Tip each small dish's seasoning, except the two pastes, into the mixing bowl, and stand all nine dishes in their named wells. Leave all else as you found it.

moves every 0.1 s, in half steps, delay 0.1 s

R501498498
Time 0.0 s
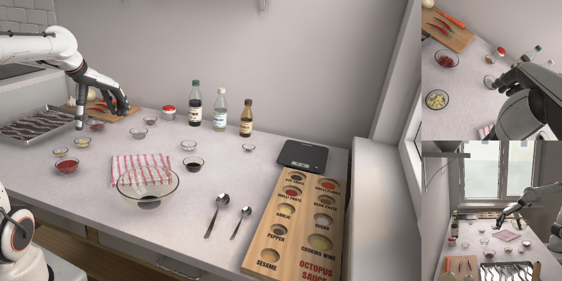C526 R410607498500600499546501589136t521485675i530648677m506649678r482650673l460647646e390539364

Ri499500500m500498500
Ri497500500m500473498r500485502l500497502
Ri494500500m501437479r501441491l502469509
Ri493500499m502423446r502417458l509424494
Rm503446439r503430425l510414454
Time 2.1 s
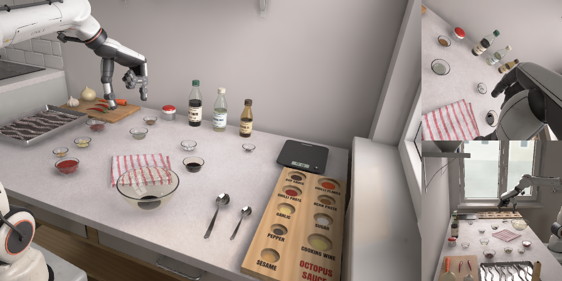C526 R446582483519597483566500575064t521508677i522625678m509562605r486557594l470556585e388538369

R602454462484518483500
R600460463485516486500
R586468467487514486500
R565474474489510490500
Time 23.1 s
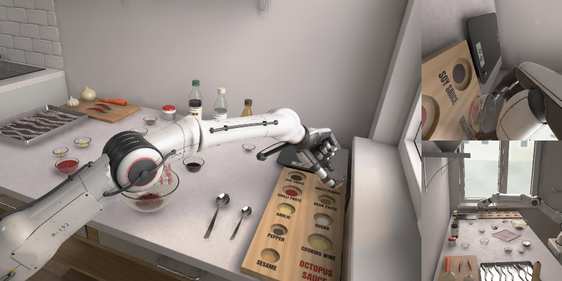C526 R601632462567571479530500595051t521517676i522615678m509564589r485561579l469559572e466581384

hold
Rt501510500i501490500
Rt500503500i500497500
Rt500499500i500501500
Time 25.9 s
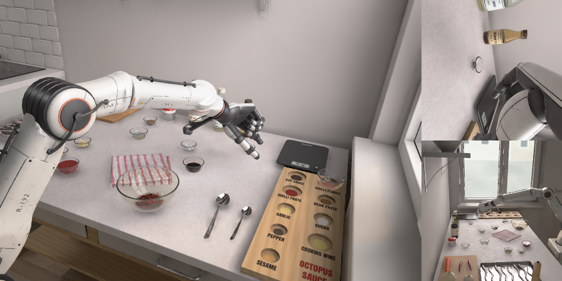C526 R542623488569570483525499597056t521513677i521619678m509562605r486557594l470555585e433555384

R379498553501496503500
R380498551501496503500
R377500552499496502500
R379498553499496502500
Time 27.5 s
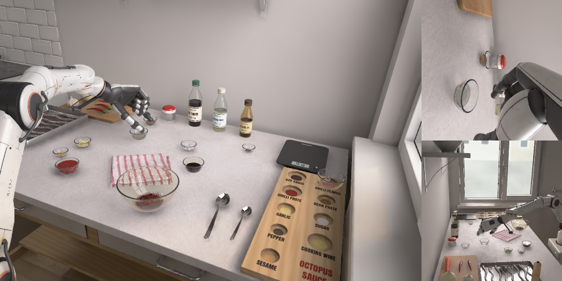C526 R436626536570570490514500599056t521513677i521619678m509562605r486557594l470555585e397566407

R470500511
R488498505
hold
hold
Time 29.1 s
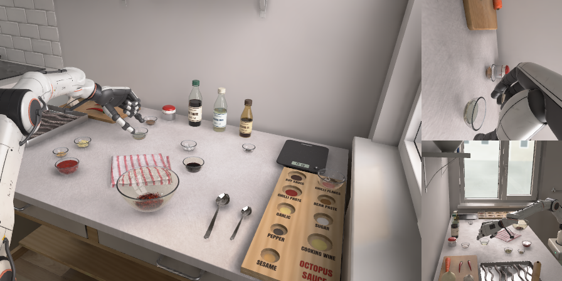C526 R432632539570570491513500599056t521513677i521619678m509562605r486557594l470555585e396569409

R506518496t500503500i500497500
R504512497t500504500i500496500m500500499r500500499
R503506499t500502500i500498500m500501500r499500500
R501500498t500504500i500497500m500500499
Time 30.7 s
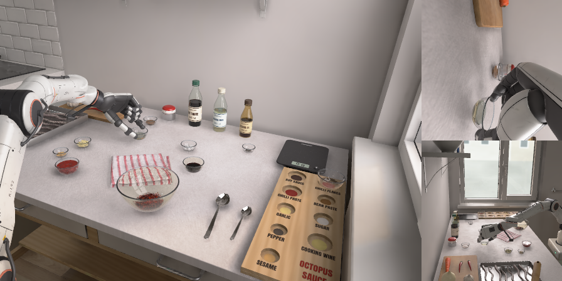C526 R433636539570570491513500599042t522522677i522610678m509561600r486557590l470556580e396569409

R501472498m500500496r500501496l500501497
R501462498m500500496r500501496l500501497
R499454497
R499456497m500500496r500501496l500501497
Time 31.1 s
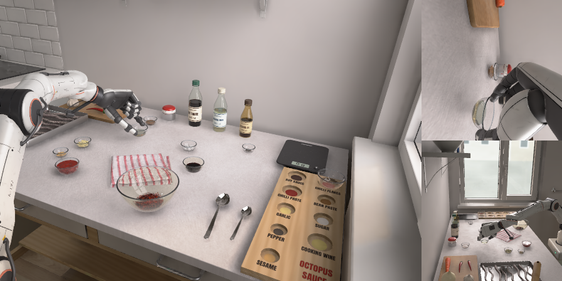C526 R433631539570570491513500599042t521522677i522609678m509561595r486558584l470557576e396568408

R501472498
R501490498t501514499m500501497r499502498l500501498
R502498496
Rm500502498r499502499l500501499
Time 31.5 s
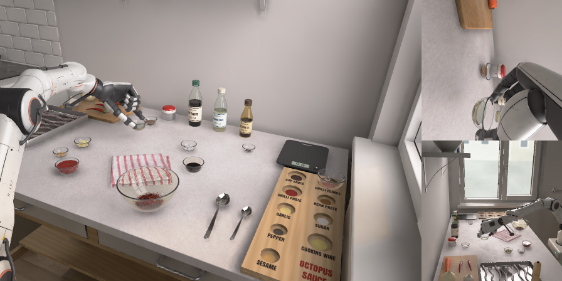C526 R433625539570571491513500599043t521522677i522609678m509562590r486559581l469559573e396568408

hold
R502494496
R502490492
R506480479
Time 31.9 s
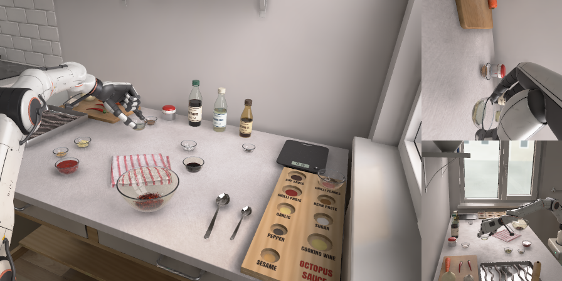C526 R433625538570570491513500599043t521522677i522609678m509564589r485560580l469560572e396567407

R513468462500502500500
R521450441500506500500
R527442424499508502500
R534436407499510502500
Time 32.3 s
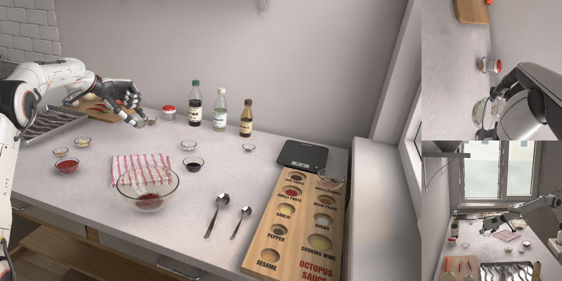C526 R435619531570570490515500599043t521522677i522609678m509564589r485560580l469560572e397560401

R537438396499512502500
R540446386500514500500
R541458384498516499500
R543472380497516501500
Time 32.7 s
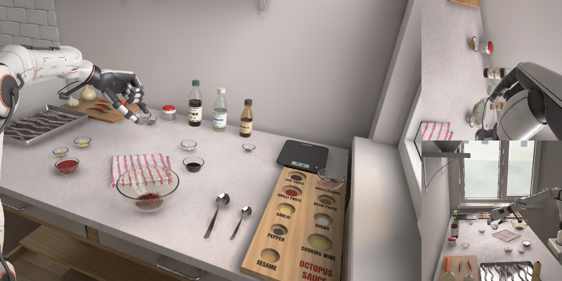C526 R443607509569571486522499598043t521522677i522609678m509564589r485560580l469560572e400547382

R544484379497516501500
R545494377497516501500
R543502376497516501500
R545510377497516501500
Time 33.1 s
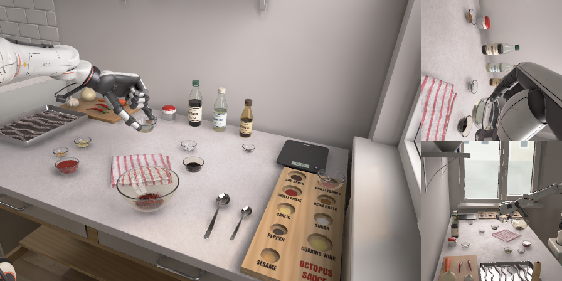C526 R453603480567571478533499594043t521522677i522609678m509564589r485560580l469560572e402539356

R544516379498514499500
R541522384498514499500
R538526389497512501500
R535528405498510504500
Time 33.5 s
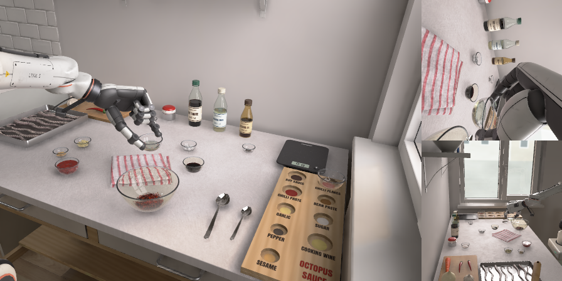C526 R461607455565571472541498591043t521522677i522609678m509564589r485560580l469560572e402537337

R527524424502508510500
R517516444506506519500
R512510459512504529500
R506508471517502538500
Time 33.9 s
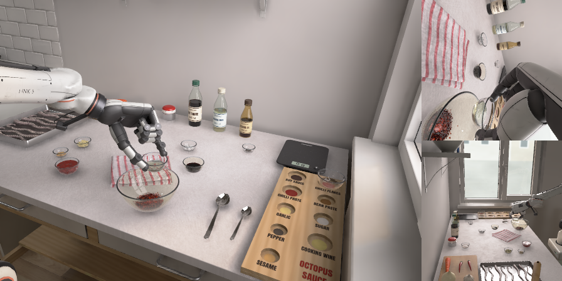C526 R466612440558577472545499589043t521522677i522609678m509564589r485560580l469560572e400538327

R505508478521502542500
R503508481522500540500
R502512483520500539500
R504516484520500539500
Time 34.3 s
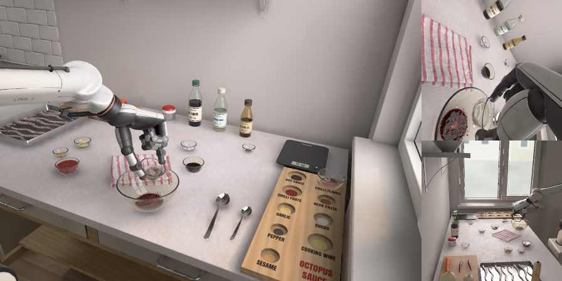C526 R465615436532593483546500589043t521522677i522609678m509564589r485560580l469560572e393540320

R504520484520502539500
R505520482520502539500
R504520484522500540500
R504518484522500540500
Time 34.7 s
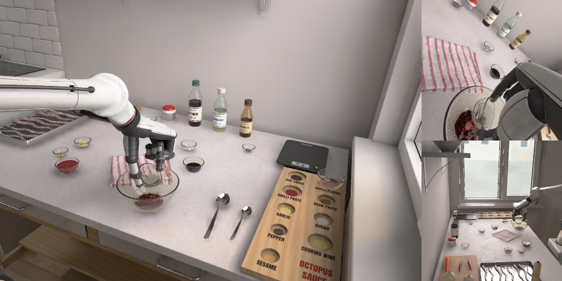C526 R464620433504600498546500589043t521522677i522609678m509564589r485560580l469560572e388541323

R505518485521500542500
R505514487522500545500
R505508489522500545500
R508500493523500543500
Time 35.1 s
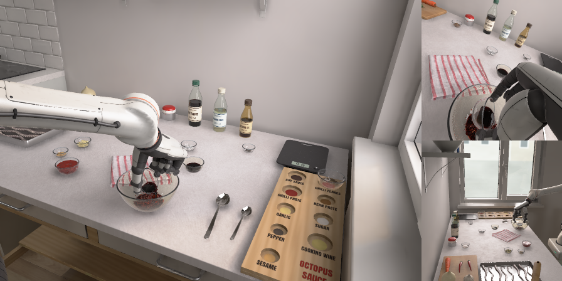C526 R464623431470594516546499589043t521522677i522609678m509564589r485560580l469560572e391538334

R510492494521500542500
R510484494520500544500
R507476495520500544500
R506474496520500544500
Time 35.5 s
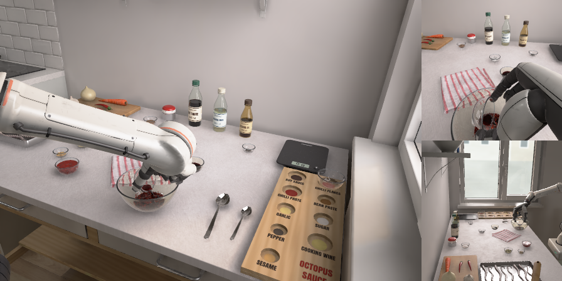C526 R464621430446579529546499589043t521522677i522609678m509564589r485560580l469560572e399537340

R506472496521500542500
R506474496521500542500
R505474496521498542500
R504474497520498544500t503514498r500501499
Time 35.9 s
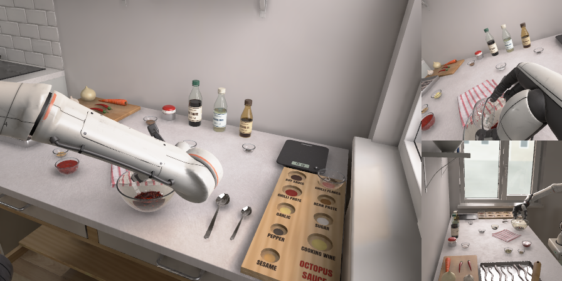C526 R465612430423549541547499588043t521522677i522609678m509564589r485560580l469560572e415538345

R504476497520498544500
R501480498520500539500
R500484500517500533500
R498488499511498523500
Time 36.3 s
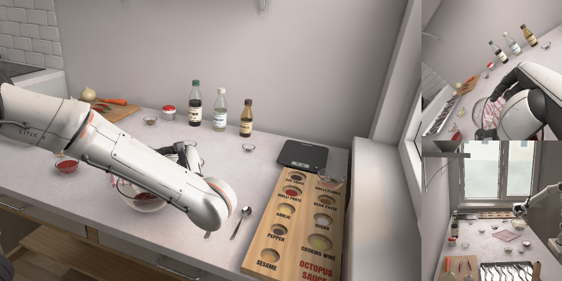C526 R465606430413518546547499588043t523522677i522609678m509564589r486561579l469560572e425541348

R498494499505498512500t500514499i501487499
R498498499502500505500
hold
hold
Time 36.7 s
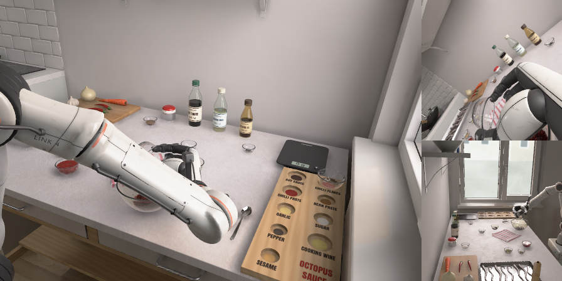C526 R465604430412509546547500588043t522522677i521610678m509564589r486561579l469560572e427541348

hold
hold
R497500501
R495500502
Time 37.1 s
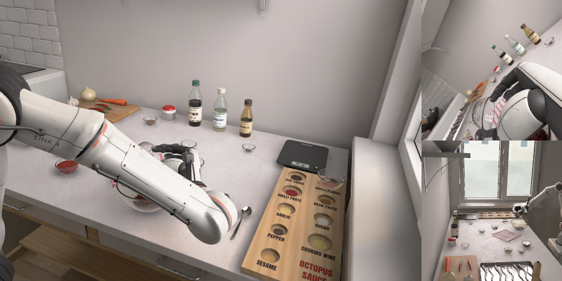C526 R465604430412509546547500588043t521522677i521610678m509564589r486561579l469560572e427541348

hold
hold
hold
hold
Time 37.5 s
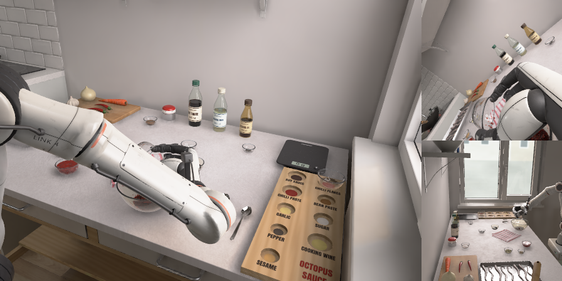C526 R464604430412509546547500588043t521522677i521610678m509564589r486561579l469560572e427541348

hold
R501500498501500498500
R503504499499500493500
R501510498491500482500
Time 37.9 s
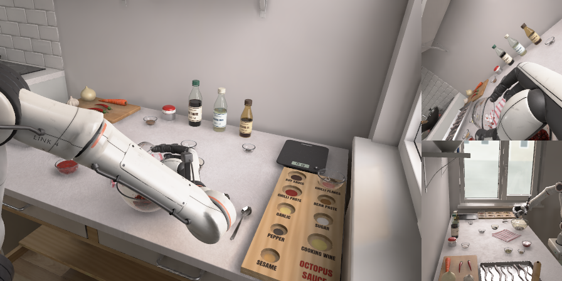C526 R464605430412510546547500588043t521522677i521610678m509564589r486561579l469560572e427541348

R498514499484500469500
R496516500479500458500
R495516502474500449500
R492510503472500445500
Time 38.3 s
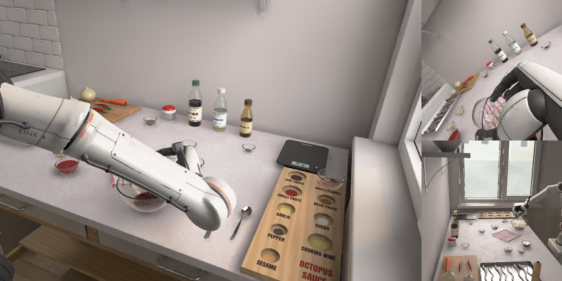C526 R465609430416532544546500589043t521522677i521610678m509564589r486561579l469560572e420539347

R489504504471500443500
R489494504471500443500
R488488505471502443500
R487488507472502441500
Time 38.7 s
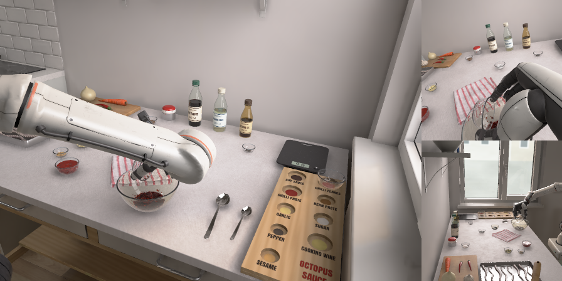C526 R464613430437570532545500589043t521522677i521610678m509564589r486561579l469560572e402537341

R487490507472500441500
R490490511471500443500
R492492516471500443500
R494494517475500447500
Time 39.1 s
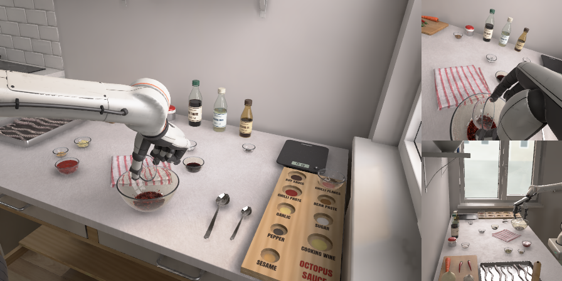C526 R464612432478597511546501589043t521522677i521610678m509564589r486561579l469560572e386540327

R494496517477500452500
R496498516478500455500
R501500516478500455500
R515498510477500457500
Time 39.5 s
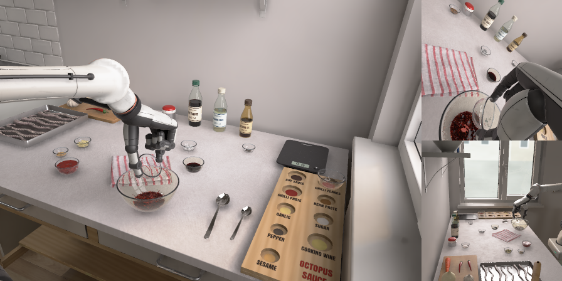C526 R465612434514599493546500589043t521522677i521610678m509564589r486561579l469560572e390541320

R535492502477502457500
R564484492476504454500
R590480483474508453500
R608480474476510459500
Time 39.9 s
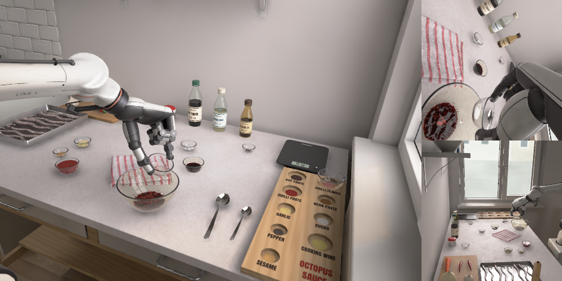C526 R477608433545586476548500588043t522522677i521610678m509564589r486561579l469560572e395539324

R617480468479510467500
R622484459485512477500
R623488453493512487500
R623492448496512494500
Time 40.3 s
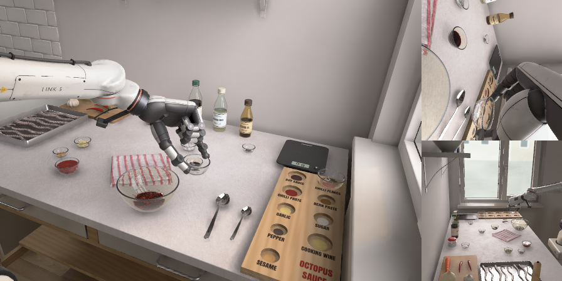C526 R499604427558573463554500584043t522522677i521610678m509564589r486561579l469560572e397538332

R624496446499512497500
R624504446498514499500
R623512448498514499500
R620524449499512497500
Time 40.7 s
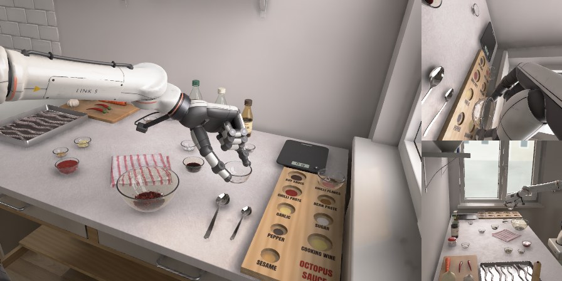C526 R528603416554571456562501578043t522522677i521610678m509564589r486561579l469560572e405537344

R618536448499512497500
R613548450499512497500
R610558451499512497500
R602564453499510497500
